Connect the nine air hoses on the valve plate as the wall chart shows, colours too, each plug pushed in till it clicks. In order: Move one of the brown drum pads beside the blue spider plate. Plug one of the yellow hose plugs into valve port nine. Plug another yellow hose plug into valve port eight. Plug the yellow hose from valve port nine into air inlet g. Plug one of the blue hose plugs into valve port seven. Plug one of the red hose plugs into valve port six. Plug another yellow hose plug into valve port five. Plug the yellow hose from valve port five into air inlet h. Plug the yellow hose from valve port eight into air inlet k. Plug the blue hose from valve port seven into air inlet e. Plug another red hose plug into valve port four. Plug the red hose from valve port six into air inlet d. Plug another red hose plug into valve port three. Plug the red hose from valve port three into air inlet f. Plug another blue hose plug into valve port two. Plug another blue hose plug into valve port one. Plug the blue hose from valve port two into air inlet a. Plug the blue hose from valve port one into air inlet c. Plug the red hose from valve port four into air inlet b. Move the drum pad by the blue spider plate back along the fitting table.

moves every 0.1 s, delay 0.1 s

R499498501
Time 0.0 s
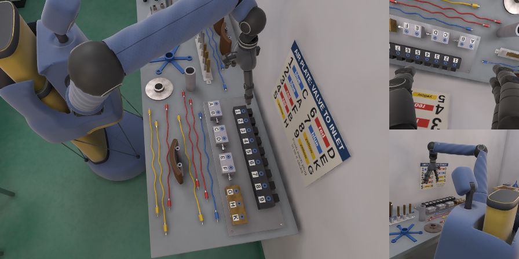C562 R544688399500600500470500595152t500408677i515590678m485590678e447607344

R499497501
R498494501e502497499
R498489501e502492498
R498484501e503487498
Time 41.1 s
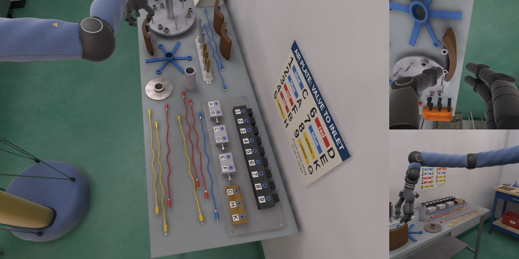C562 R433714520496596529401500485056t500460680i515539681m485538681e428627387

Rt500464495i500536495m500533496
Ri500520495m500520495
Rt500492497
hold
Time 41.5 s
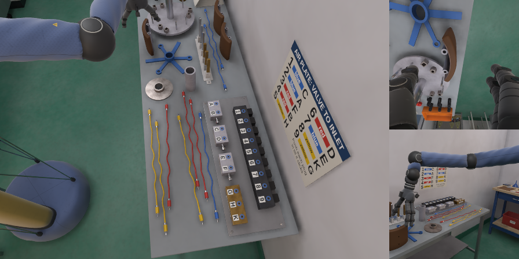C562 R433714520495596529401500485152t500410678i515588679m485585679e428627387

R499496497501500499500t500503499i500496500m500496500
R501489486504499498500t500511499i500488500m500488500
R504481473507497497500t500511500i500488500m500488500
R506483461508497497500t500510499i500489499m500489499
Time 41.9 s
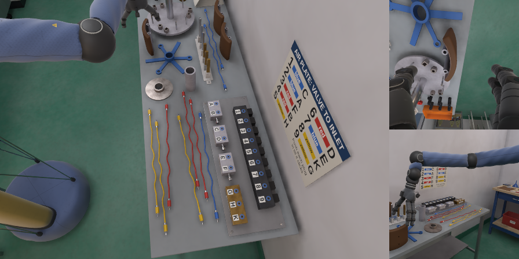C562 R434711516498595532401503484142t500416677i515581679m485581679e431621377

R507490454507498498500t500508500i500489500m500489500
R507495450506498498500t500507500i500488500m500488500
R507497449505498498500t500506500i500488500m500488500
R508497447504498499500t500506500i500488500m500488500
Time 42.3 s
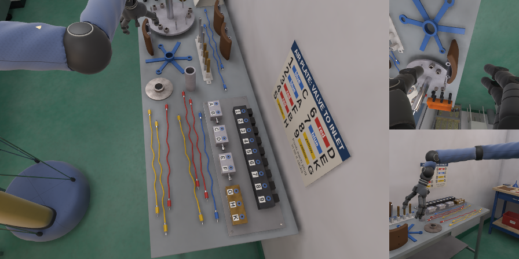C562 R437708496501591541402510482118t500427677i515567678m485567678e435600353

R509497446503498499500t500507500i500488500m500488500
R509497445t500508500i500488500m500488500
R509498445500499500500t500509500i500488500m500488499e493451472
R510498446499499500500t500510499i500488494m500488493
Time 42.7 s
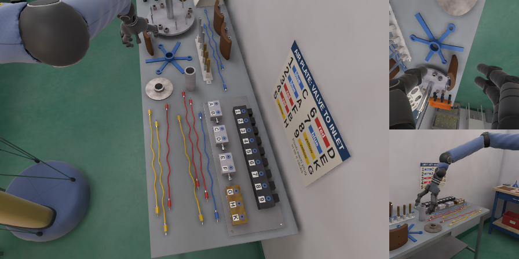C562 R440707477503590544403512480098t500434677i515555678m485554678e434580341

R510498447498500500500t500510500i500488489m500488488
R510499446497500500500t500510500i500487483m500487484
R508500447496500500500t500510499i500489487m500489488
R509501447494501500500t500512492i500490493m500490494
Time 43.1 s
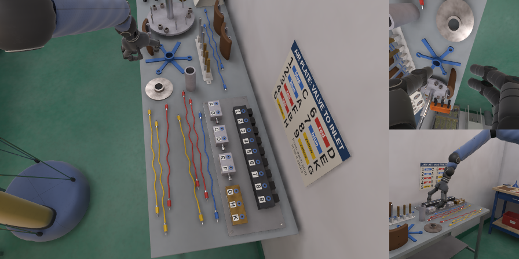C562 R446707450503591540403512480066t500447677i515536664m485535664e428557330

R508502449493501501500t500512487i500490498m500491498
R509504449491501501500t500512484i500489500m500490500
R510507449490502501500t500511489i500495500m500495500
R509511451490502501500t500509494i500495500m500495500
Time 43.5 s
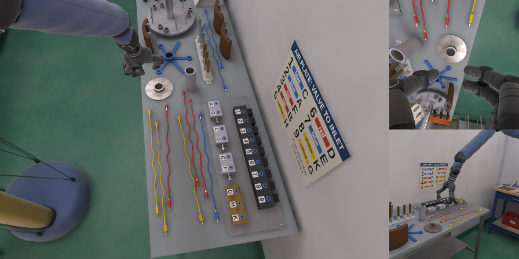C562 R449709430503595531403510480041t500462664i515525660m485525660e425549327

R508514453489502501500t500507499e501501503
R507521458488502501500t500505500i500498500m500498500
R506530464488502501500t500505500
R503538477491502501500i500499500m500499500
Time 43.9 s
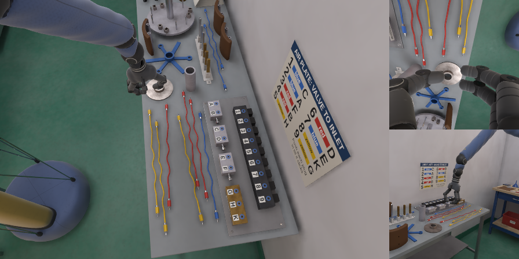C562 R453716409502599516402505482027t500471659i515521660m485521660e425547328

R501543490493501501500t500505498i500496498m500496498
R500545497495501500500t500501500i500499500m500499500
R499544500496501500500t500504499i500498499m500498499
R498540500497500500500t500502501i500502501m500502501
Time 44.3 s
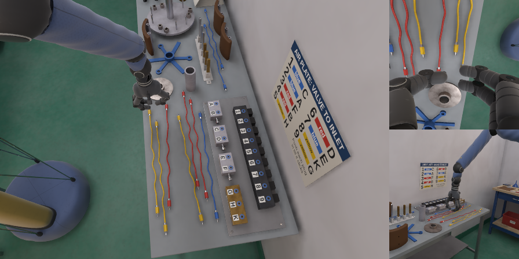C562 R455736403500600505401501484020t500476658i515518659m485518659e430561335

R497535499497500499500
R498520499
R499505500
hold
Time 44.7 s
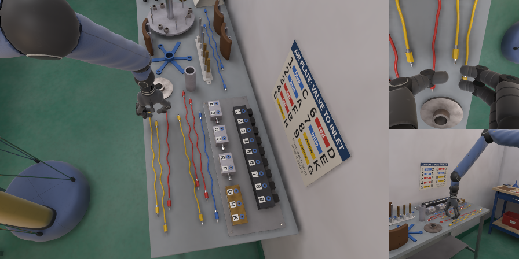C562 R455751403500600501401500484019t500478658i515520660m485520660e433575339

R498498499
R499499498
R500504489
R501509479
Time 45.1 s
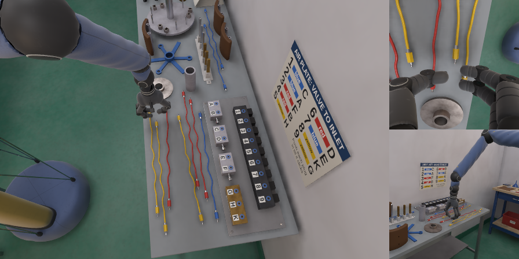C562 R454751403500600501401500484020t500478658i515520660m485520660e433575340

R502511474501501500500
R502511474
R501509481
R500507488
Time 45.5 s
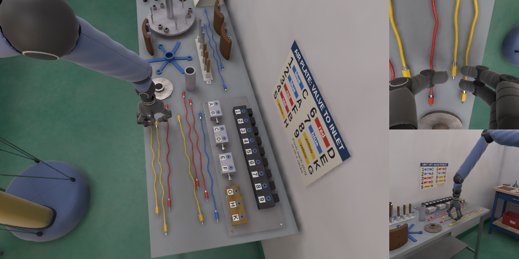C562 R456756393500600502401500485020t500478658i515520660m485520660e433574339

R499507494
R499507498
R499507500
R499506499t500497500i500503500m500503500
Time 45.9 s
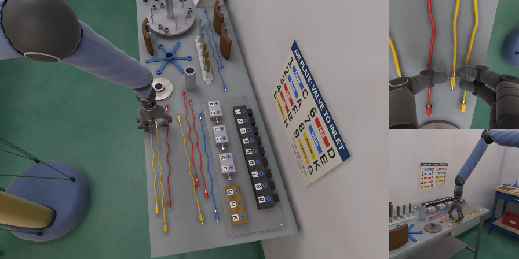C562 R456760390500600502401500485020t500478658i515520660m485520660e434576340

R499503499t500488501i500512500m500512500
Rt500487502i500514500m500513500
Rt500490501i500514500m500512500
Ri500511500m500507500
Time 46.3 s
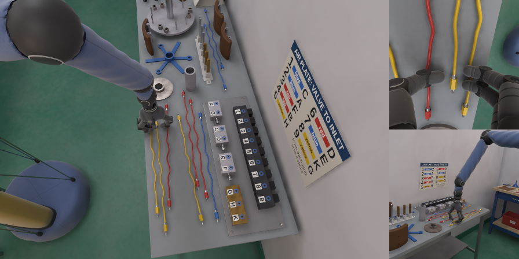C562 R456762390500600502401500485041t500467660i515530659m485531660e434578340

Ri500508501m500502500
R499498499t500500499
R499492499i500502501m500499500
R499486499t500502499i500496501m500497500
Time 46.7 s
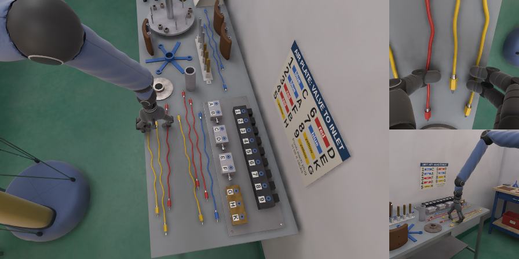C562 R456762390500600502401500485049t500465659i515538660m485535660e434578340

R499488500t500510499i500485500m500488500
Rt500510500i500485500m500488500
Rt500507500i500488500m500490500
hold
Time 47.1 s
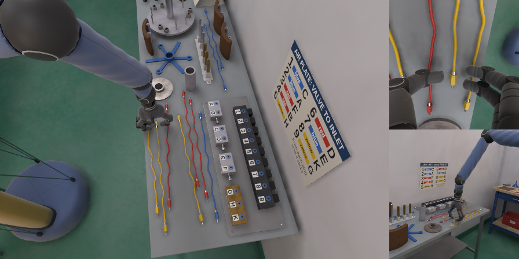C562 R456758390500600502401501485032t500472658i515527660m485526660e433575339

R499498499t500501500i500496500
Rt500501500m500499500
Rt500503500
Rt500501499i500498499m500498499
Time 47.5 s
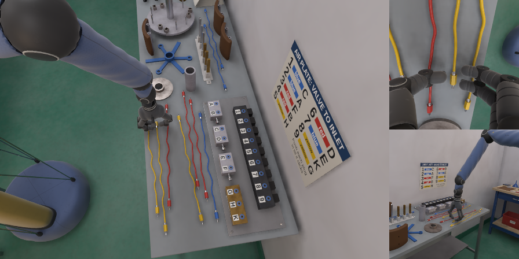C562 R456758390500600502401500485024t500475659i515521660m485521660e433575339

Rt500502500i500500499m500499500
Ri500501500
Ri500501500
Rt500501500
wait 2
R499499499
hold
R499503499
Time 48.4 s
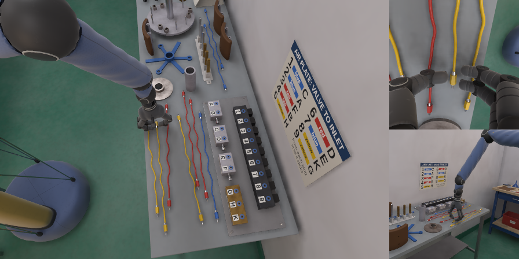C562 R456758390500600502401500485020t500478659i515521660m485520660e433575339

R499508499
R499509499
R499507500
hold
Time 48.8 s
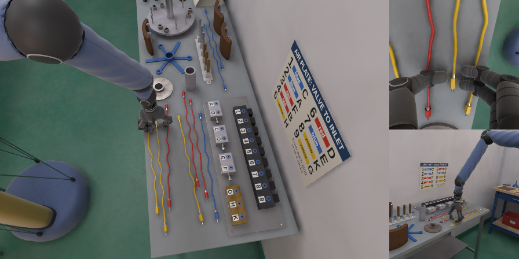C562 R456762390500600502401500485020t500478659i515521660m485520660e434578340

hold
R499498499
hold
hold
R499500499
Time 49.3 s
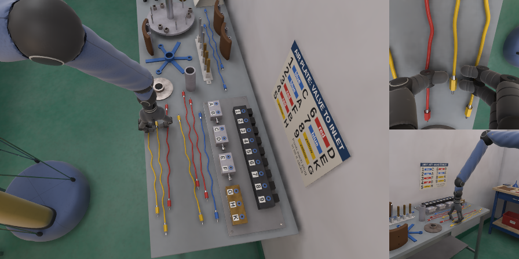C562 R456763390500600502401500485020t500478659i515521660m485520660e434579340

R498501499t500503500i500497500m500497500
Rt500505500i500496500m500495500
hold
Rt500504500i500496500m500495500
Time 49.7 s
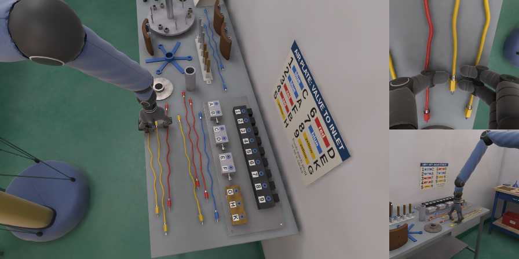C562 R456763390500600502401500485016t500480658i515519660m485518660e434579340

Rt500503500i500496500m500495500
Rt500503500i500496500m500495500
Rt500498500i500496501m500501500
Ri500496501
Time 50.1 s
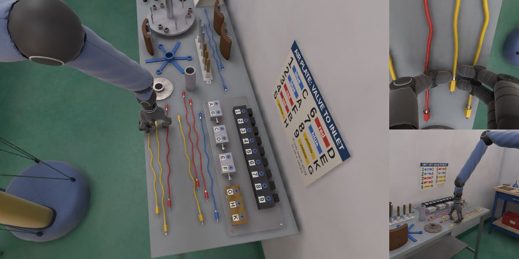C562 R456763390500600502401500485009t500484659i515516660m485514661e434579340

Ri500495500
Ri500495500
Ri500495500
Ri500495500
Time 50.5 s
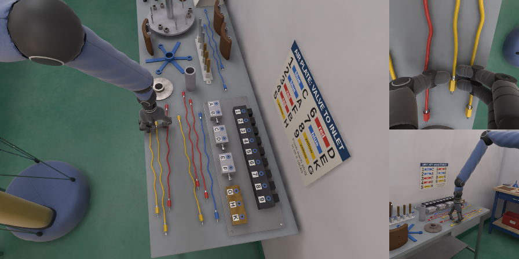C562 R455763390500600502401500485010t500482658i515512660m485515660e434579340

Ri500495500
Ri500495500
Ri500495500
R500501500t500501500i500499500m500499500
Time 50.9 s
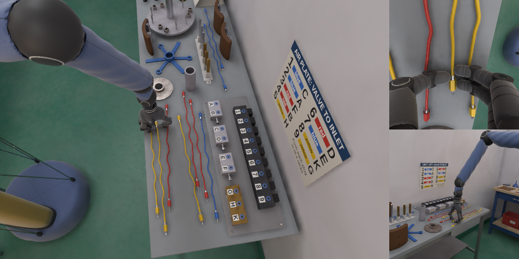C562 R455763390500600502401500485008t500481658i515509660m485515660e434579340

Rt500505498i500498498m500497498
Rt500507497i500496497m500495498
Rt500504499i500497499m500497499
hold
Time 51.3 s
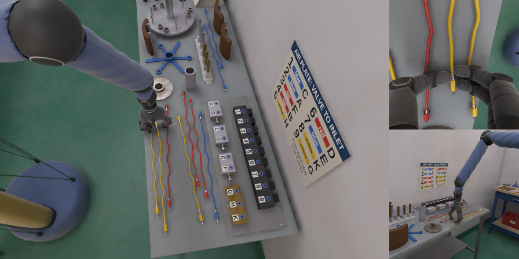C562 R456763390500600502401500485005t500484658i515508659m485515660e434579340

hold
hold
hold
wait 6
R499498500
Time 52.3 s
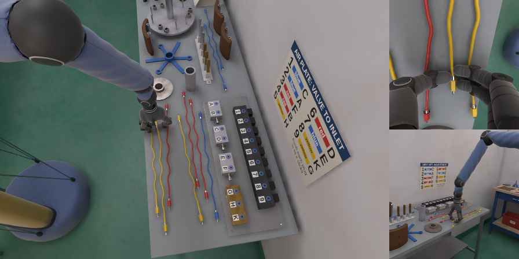C562 R456763390500600502401500485005t500484658i515508660m485515660e434579340

R499495500
R499491500m500497499
R499486499
R499481499
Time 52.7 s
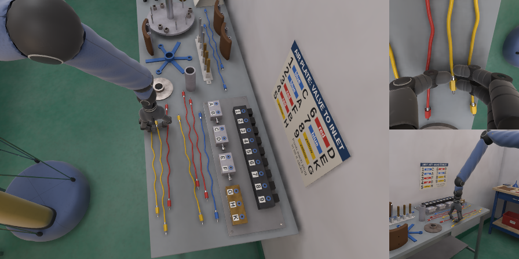C562 R456761390500600502401500485005t500484659i515507660m485514660e434578340

R499480499t500503498m500497499
R499486499
hold
Ri500497499
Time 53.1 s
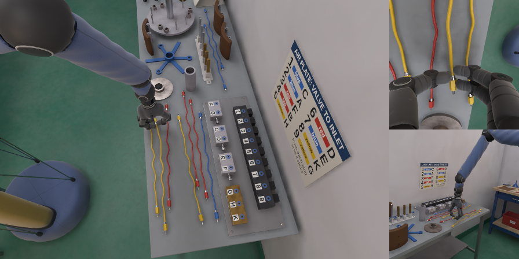C562 R456754390500600502401501485004t500484658i515507660m485514660e433571339

hold
hold
hold
R504484497498499499500
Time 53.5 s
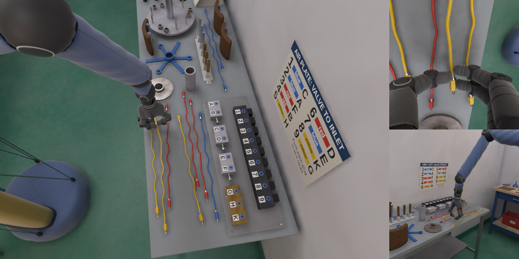C562 R456755390500600502401500485004t500484658i515507660m485514660e433572339

R512472493496498497500
R522471489494496495500e498491498
R530477485491494493500e500500500
R536481483490494492500
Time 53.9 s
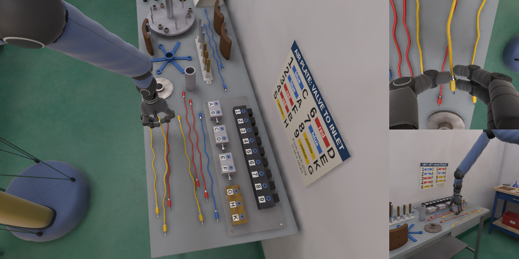C562 R463745386506600495402505480004t500484658i515507660m485514660e432566338

R538483482490494492500
R539484481489493491500
R540483481488493490500
R540483480488493490500
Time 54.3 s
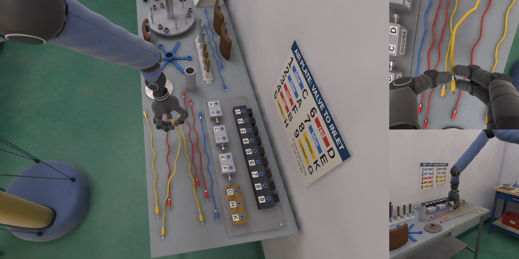C562 R481738378519596481406512469004t500484658i515507660m485514660e432565339

R539484479488492490500
R540486478488492490500
R542487476488492490500
R542488475488491489500
